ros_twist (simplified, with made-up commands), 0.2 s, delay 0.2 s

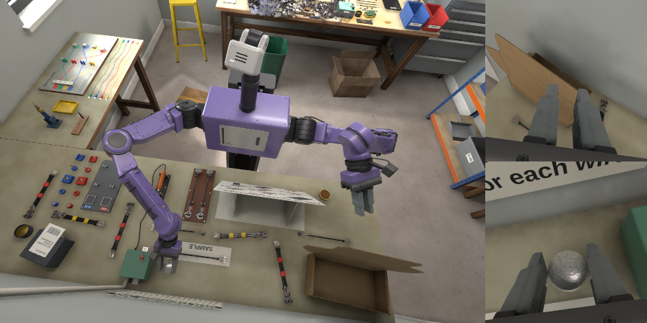R 643 -218 64, 67 1 -74, 1 -100 0, 45. L 423 385 439, 72 34 -60, 42 -91 0, 20. Base. Camera 661 28 1057, -48 -2 -88, -14 99 6

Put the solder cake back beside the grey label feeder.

right_twist: {linear: {x: -0.052, y: -0.167, z: 0.143}, angular: {x: 0.00, y: 0.00, z: -0.20}}
right_gripper: {position: 0.040}
left_twist: {linear: {x: 0.000, y: 0.000, z: 0.000}, angular: {x: 0.00, y: 0.00, z: 0.00}}
left_gripper: {position: 0.020}
cmd_vel: {linear: {x: 0.000, y: 0.000}, angular: {z: 0.00}}
